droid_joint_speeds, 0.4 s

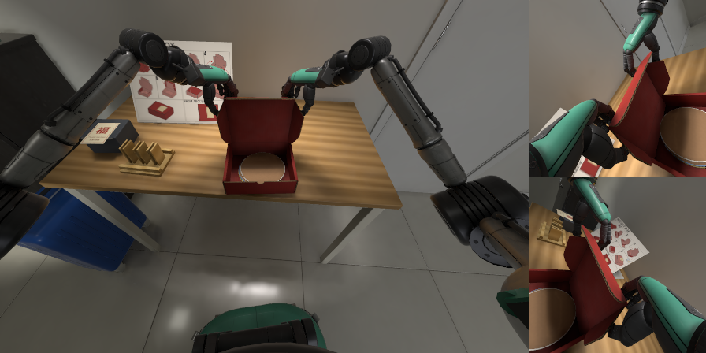R joints 60 37 -31 94 61 -71 -7, 630 -156 961, 17 11 -98, 77 60 20, 37, tips 13 21 124, 21 72 125, 4 75 125, -12 74 122, -27 76 110. L joints 75 28 -50 85 66 -64 -6, 641 37 967, 16 -14 -98, -65 73 -21, 37, tips 14 -22 124, 21 -73 125, 4 -75 125, -13 -74 121, -27 -76 109. Torso joints 204. Base. Camera 158 -10 1246, 63 -9 -77, -12 -99 2

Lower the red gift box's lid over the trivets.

[-0.24, 0.12, -0.02, 0.49, -0.47, 0.04, 0.62, 1.00, 0.001, 0.034, -0.011, 0.000, -0.025, -0.006, 0.000, -0.021, -0.002, 0.000, -0.022, 0.000, 0.000, -0.018, 0.000, -0.16, 0.16, -0.07, 0.53, -0.54, 0.00, 0.74, 1.00, 0.006, -0.050, -0.018, -0.002, 0.039, -0.010, 0.002, 0.028, -0.005, 0.000, 0.018, 0.000, 0.000, 0.019, 0.000, 0.000, 0.000, 0.000, 0.000]
